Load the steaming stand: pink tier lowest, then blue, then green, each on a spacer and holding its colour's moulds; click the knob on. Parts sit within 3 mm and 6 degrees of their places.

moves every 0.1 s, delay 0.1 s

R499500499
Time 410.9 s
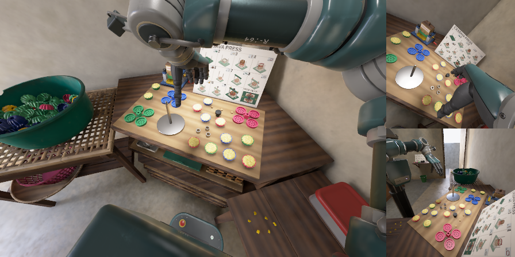C551 R495555334499600500536501593096t515488623i521606624m504606625r487607622l472604602e567514292 E521552

B500503502
B502511507
B503523515
B505535524
B506545531
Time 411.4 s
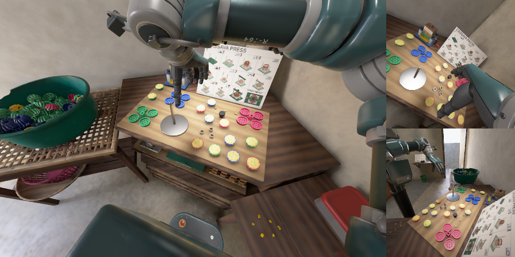C551 R494555335499600500536501593096t515488623i521606624m504606625r487607622l472604602e568514292 E521552

B507553537
B507560540
B507564543
B507565544
B507564544
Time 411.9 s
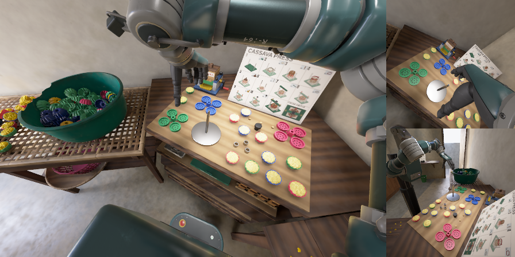C551 R495556334499600500536501593096t515488623i521606624m504606625r487607622l472604602e571514289 E521552

B507562542
B506557539
B506549534
B505540528
B504530521
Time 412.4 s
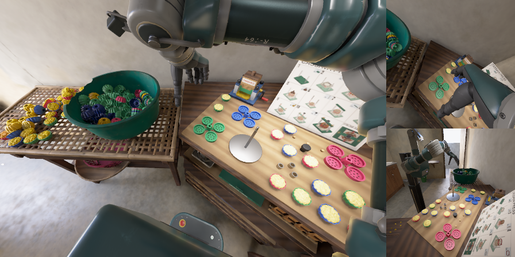C551 R495556334500600499536501593096t515488623i521606624m504606625r487607622l472604602e571514290 E521552

B502519513
hold
hold
hold
hold
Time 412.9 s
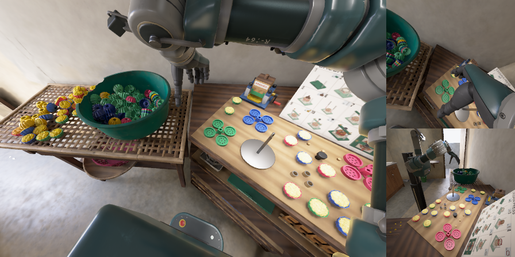C551 R495555334499600500536501593096t515488623i521606624m504606625r487607622l472604602e568514292 E521552

hold
R497500500
hold
hold
hold
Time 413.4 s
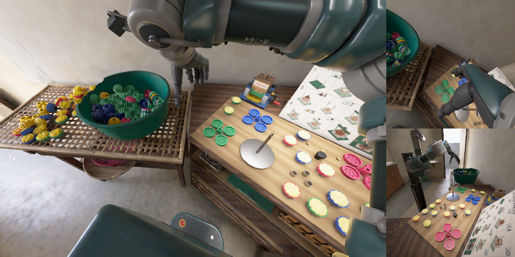C551 R495556334499600500536501593096t515488623i521606624m504606625r487607622l472604602e568514292 E521552

E497500
E480498
E450494
E415490
E384486
E367484
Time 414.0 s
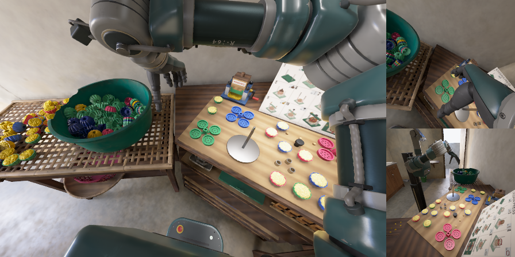C550 R475556331499600499516501599096t515488623i521606624m504606625r487607622l472604602e554514304 E509551

E366484
E383486
E414490
hold
hold
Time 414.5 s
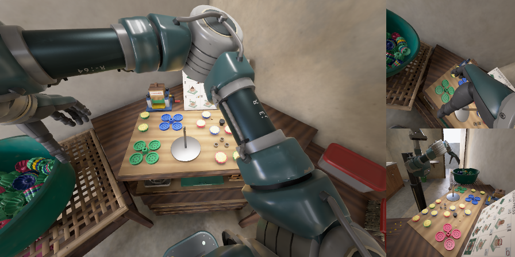C546 R424557298500600499458501591096t515488623i521606624m504606625r487607622l472604602e505515321 E475546

hold
hold
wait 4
Ri501500500r500494501l500499500
Ri502500500m501500500r500467498l502482507
Rm502500500r502438474l505451500
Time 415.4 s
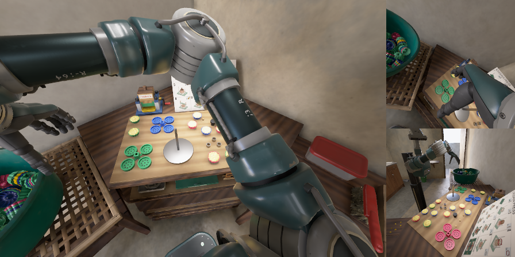C545 R421557295500600499453501588096t515488623i521606624m504606625r487606622l472604602e501515321 E472546

Ri502500500m502500500r502444453l507437475
Rr503468451l505455455
Rr502492471l503483458
Rr500499490l500499479
Rl501500496
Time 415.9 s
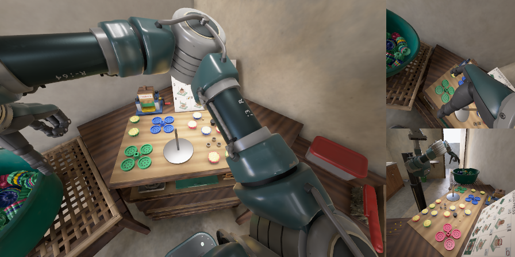C545 R421557295500600499453501588096t515488623i524605624m506606625r490540572l478538567e501515321 E472546

R503499500t500501500m500499500r500501496l501500497
R509497504r500500498l501500498e514490501
R520496510500500501500t500504501i500492501m500495500r500500497l500501498e528488506
R534499518499500502500t500509501i500486501m500490500e542496515
R545504525498500503500t500514501i500486501m500488500
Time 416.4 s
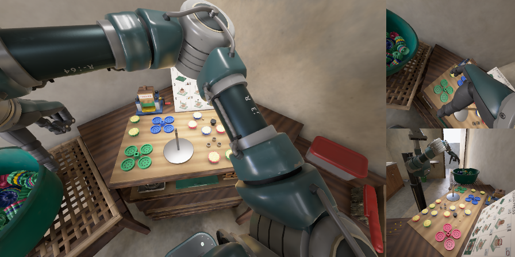C545 R425556297500600499453500588096t515489623i524603625m506605625r490540567l479539560e506512322 E472546

R549508529498500504500t500513500i500489500m500488500
R549511529498500504500t500512500i500489500m500488500
R548513527498500503500t500512500i500489500m500488500
R548516527498500503500t500514500i500489500m500488500
R546518527498500503500t500512500i500488500m500488500
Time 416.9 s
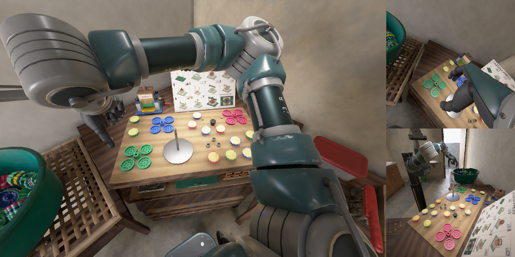C545 R448561310493600496453500588061t515508624i524582626m506586625r490540566l479539560e535520332 E472546

R546521527498500503500t500510500i500495500m500488500
R545523527498500503500t500508500i500494500m500495500
R545525527499500504500t500502500i500496500m500495500e569532483
R544526526499500504500t500503500e566531476
R543527525499500503500t501507499i499495499m500494499r500501499l500500499e563530471
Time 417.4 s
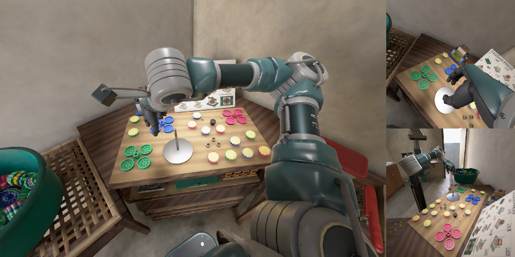C546 R471571324487599492453501588033t515523624i524571626m506572625r490540566l479539560e568536330 E472546

R542529525498500503500t500501500i500500499m500499500e559526465
R542530524498500503500i500501500
R542531523498501504500
R542533522498501504500t500499500r500500501l500500501
R542534521498500504500
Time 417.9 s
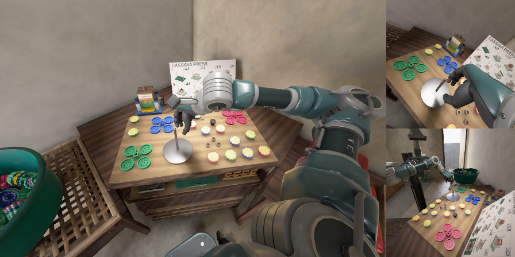C545 R492586337480597489453500588030t515524624i524569625m506569625r490541565l478539559e595548312 E472546

R542534520499500503500
R541535519499500503500
R539537517498500504500
R537538516498500504500
R532535513499500503500
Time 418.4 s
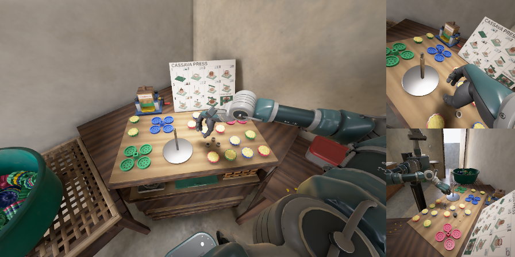C545 R512604348474595486453500588030t515524624i524570626m506569625r490541566l478539560e609553294 E472546

R522528508
R512520503
R504513501500501500500
R500508499
R499503499500500500500
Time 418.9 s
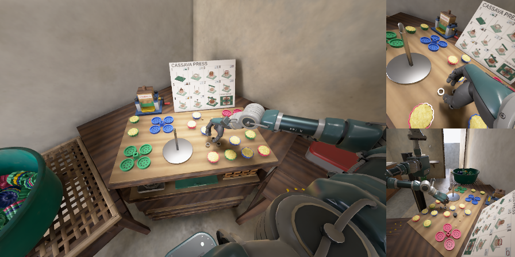C545 R522617352471594485453500588030t515524624i524570626m506569625r490541566l478539560e612552289 E472546

R499501498
hold
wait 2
R499499499
R499498499
R498498498
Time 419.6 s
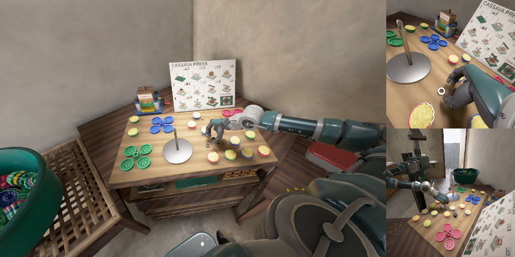C545 R522618352471594484453500588030t515524624i524570626m506569625r490541566l478539560e612552289 E472546

hold
R499499498
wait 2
R493510495
R488519492
R489524493499500501500
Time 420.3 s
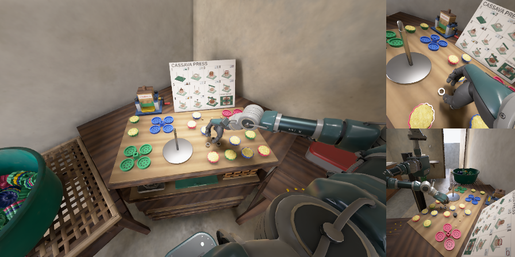C545 R521619352471594485453500588030t515524624i524570626m506569625r490541566l478539560e611553290 E472546

R495521497i500499500
R499516498500500500500t500505499i500497499m500498499r500500499l501500499
R500510498t500501500i500498500m500499500l501500500
Rt500503500i500498500m500498500l501500499
R500501499t500506499i500497500m500497499r500500498l500500498
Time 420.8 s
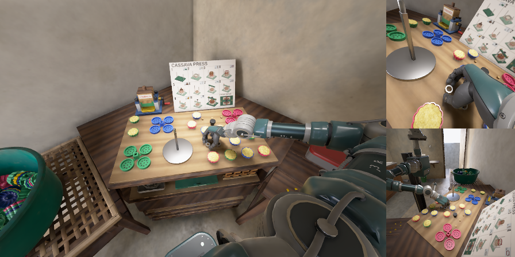C545 R519628350470594484453500588026t515527624i524567625m506568625r490541566l479539559e609554293 E472546

Rt500499500i500501500m500500501r500500501l500499500
Rt500503500i500495500m500496500r500500501l500500501
Rm500497501
Rm500496501
Rt500503500i500495500m500496500
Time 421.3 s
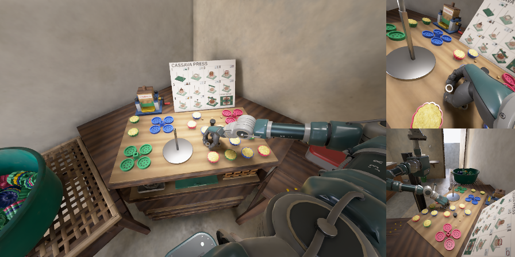C545 R519628350470594484453500588020t515530624i524563625m506565625r490540566l479539560e609554294 E472546

Rt500498500i500495500m500495500
Ri500500499m500495500
Rt500502500i499499500m500499500
Rt500509498i499498499m500500499r500500498l500500498
Rt501514497i499494499m500498499r500500497
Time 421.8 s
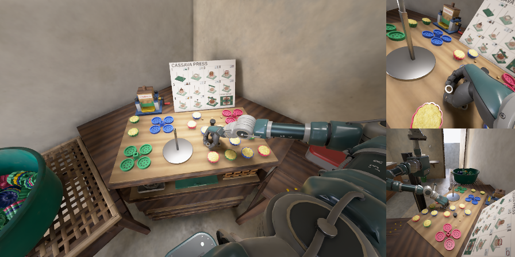C545 R519628350470594484453500588018t515528624i524561625m506561625r490540566l479539560e609554294 E472546

Rm500497499l501500497
R499496498i499493498m500496499r500500497
R499487498r500500497l501501497
R495473498t501508498i499494498
R488458497t501507498i499495498m500497499r500500497l500500498
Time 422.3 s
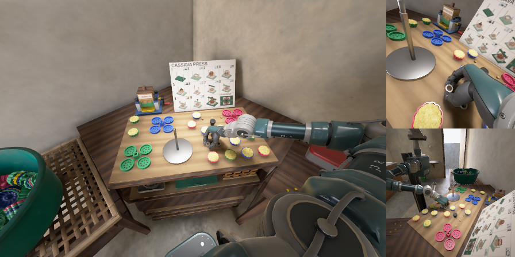C545 R519626350470594484453500588015t515531624i524560626m507562625r490540562l479539556e610553293 E472546

R480449495l500500498
R475446495r500501497l500500498
R471448494t501509498l500501498
R468450493t501510497i499494498m499496498r500501498l500501498
R465452492t501511497r500501498
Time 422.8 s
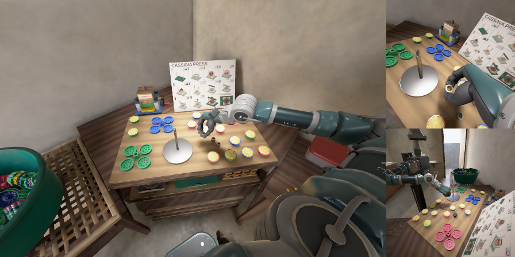C545 R510603349471594484453500588015t515531624i524560625m507562625r490541558l479540553e608553295 E472546

R461455491l500501499
R458464490r499501499l500501499
R455475490r499501499
R460487491
R470498492t501507498i499495498m500498499
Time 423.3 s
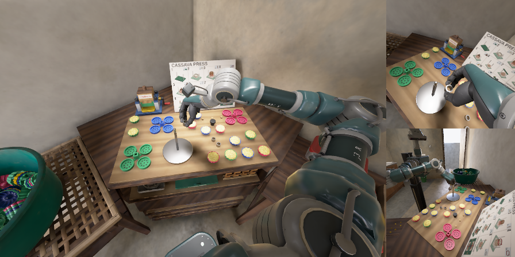C545 R490584345471594484453500588014t515531624i524560625m506562625r490542556l478542551e596551312 E472546

R483506494
R493509496i499495499
R498507498
hold
hold
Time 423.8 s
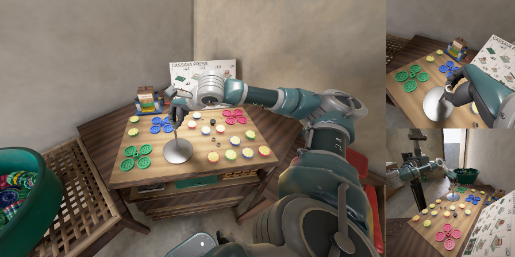C545 R482585343471594484453500588015t515531624i524560626m506562625r490543556l478542551e590552318 E472546

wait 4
R500500498
hold
hold
hold
R498501498
R498502498
R498505498
R499507499
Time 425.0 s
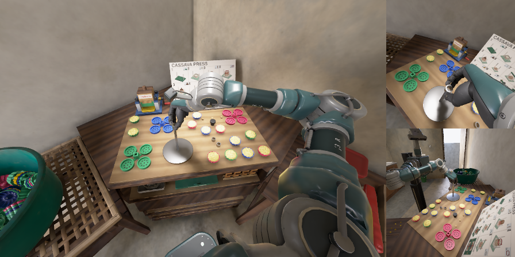C545 R482586343471594484453500588015t515531624i524560626m506562625r490543556l478542551e590552318 E472546

R499509499
R500510498
R500513498
R500516499
R499521498
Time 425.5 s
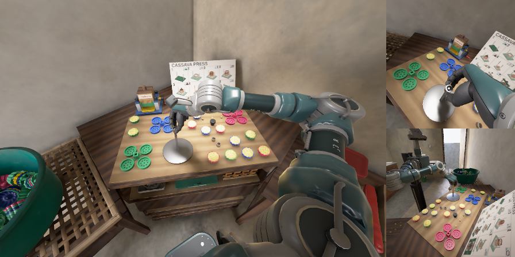C545 R482592343471594484453500588015t515531624i524560626m506562625r490543556l478542551e590553318 E472546

R499525498
R499532498
R500538499
R500543498
R500543498i499494498m501498500
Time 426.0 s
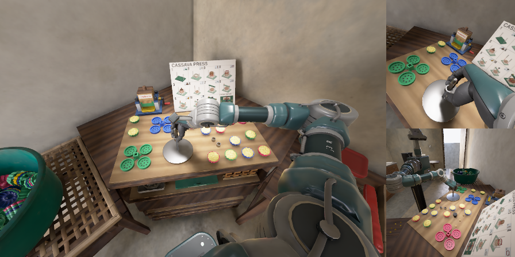C545 R482608343471594484453501588015t515531624i524560626m506562625r490543556l478542551e590558317 E472546

R499539498
R499532499
R499522499
R500514499t501506499i499496499
R500507498t500502500i500499500m500499500
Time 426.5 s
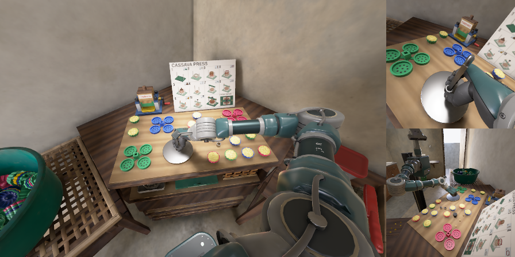C546 R481624342470594484453500588015t515531624i524560626m507562625r490543556l478542551e589564317 E472546

Rt500499500i500501500m500501500
Rt500499500i500501500m500502500
Rt500498500i500502500m500503500
Rt500498500i500503500m500503500
R499500499t500496500i500504500m500505501
Rt500498500m500505501
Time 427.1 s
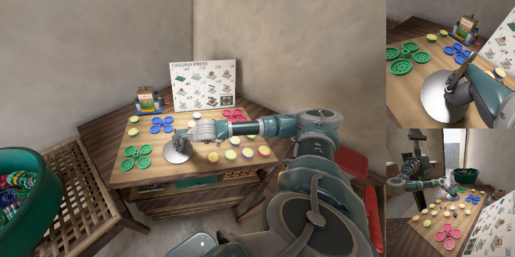C545 R482625342470594484453500588020t515528624i524563626m507564625r490543556l478542551e589565318 E472546

Rm500505501
Rm500505501
R500497499
R500490499e501492500
R504486501i500501500m500501500r500500501l500500501
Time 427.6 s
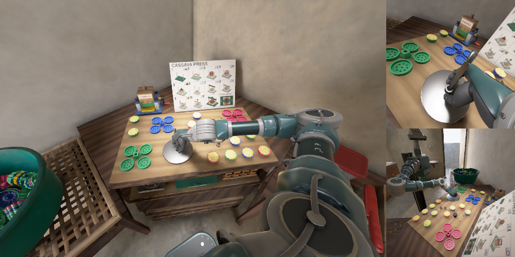C545 R482625342470594484453500588026t515526624i524566626m507569626r490543556l478542551e589564318 E472546

R511487506i500502500m500498500r500500503l500498504
R521491512500502500500t500498500i500503500m500499500r500499503l500499503
R529492518500507500500r500498507l501498505
R531493520500512500500m500500499l500500503
R530494519500516500500r500500504l500500503
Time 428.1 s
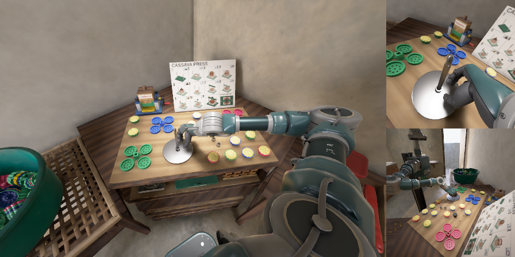C545 R489620347470594485456500590029t514525624i524568626m507569626r490541560l478540554e594560313 E472546

R528494519500519500500r500500502l500500502
R527494518500520500500r500500502
R526494519500520500500
R527494519500520500500l501500501
R527493519500520500500
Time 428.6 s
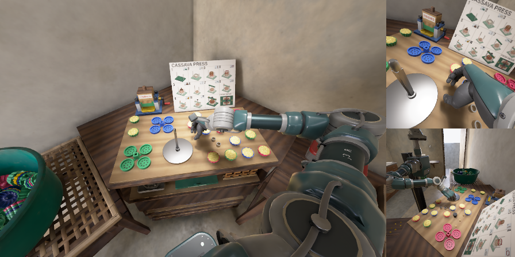C545 R503617358466594495486501599029t514525624i524569626m507569625r490540565l478540558e600557307 E472546

R527493519501521500500
R526492518501521500500l500499501
R526493518500520500500
R526492519500520500500
R526492519500520500500
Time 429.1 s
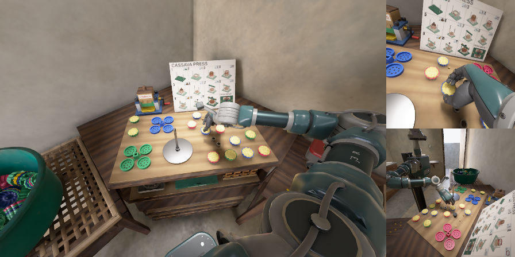C545 R517614368466594507522501598029t514525624i524569626m507569625r490540566l478539559e602556304 E472546

R525492519500520500500l501500500
R525493519500520500500
R525492519501520500500
R526492518501520500500
R526493518501520500500
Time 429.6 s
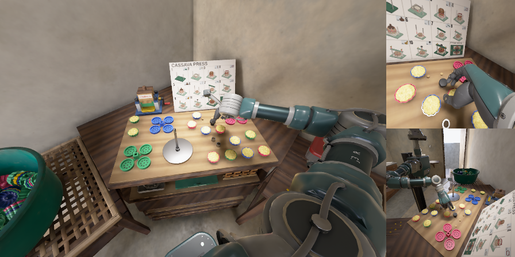C545 R530610379470594518554501584029t514525624i524569626m507569625r490540566l479539560e602556305 E472546

R526494519500520500500
R525494520500520500500
R525494519500520500500e493499509
R525495519501520500500e493497509
R526497519501520500500e491499510
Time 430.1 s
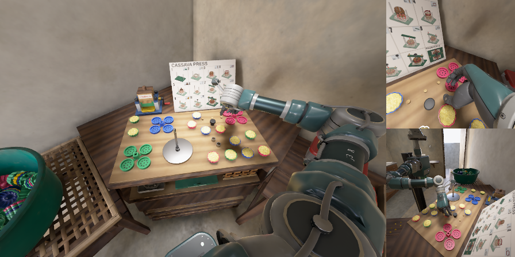C546 R544607390477594527579501561029t514525624i524569626m507569625r490540566l479539560e599556308 E472546

R526500519501520500500
R526503519500520500500
R525506519500520499500
R523510518500520499500
R519515515501517499500
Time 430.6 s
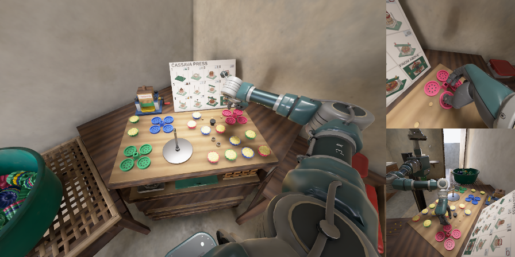C546 R557608400488593534595501530029t514525624i524569626m507569625r490540566l479539560e594557314 E472546

R515518511501512500500
R509517506501507500500
R504512501
R500506499
hold
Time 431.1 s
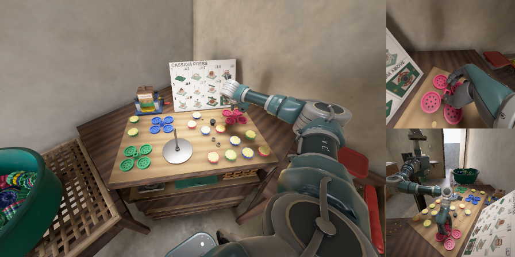C546 R564616406495593536599501511029t514525624i524569626m507569625r490540566l479539560e589560318 E472546

hold
hold
R500507496
R501515495
R501521495
R500519497500501500500t501501500i500499499m500499500
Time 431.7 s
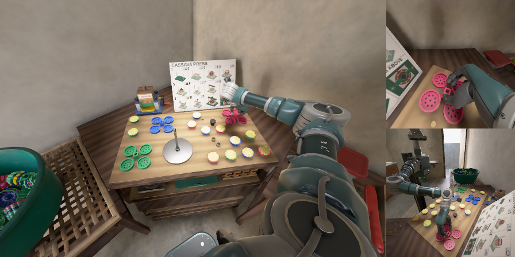C546 R565620405495593536599501512029t514525624i524569626m507569625r490540566l479539560e589561318 E472546

R500515498
R499509499i500499500
R500504499
R500502498
Rm499501501
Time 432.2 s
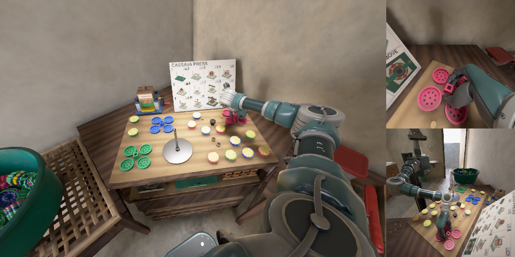C546 R565626405495593536599501511027t515525624i524568626m507567624r490540566l479539560e588563318 E472546

Rt500503500i500496500m499499501
Rt500505500i500494500m500497501
Ri500494500m500496501
Rt500505500i500499499m500495500
Rt500499500m500495500
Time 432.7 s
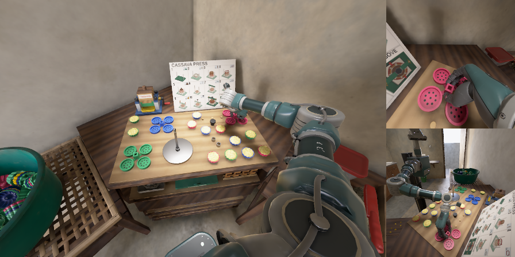C546 R565627405496593536599501511020t515529624i524564626m507564625r490540566l479539560e588563318 E472546

Rt500501500i500498500m500499500
Rt500507498i499494499m500497498r500500499l500500499
Rt501515496i499491498m499495497r500500497l500500497
R499497499t501519494i499491497m499493496l501500497
R498490498m499493497r500500497
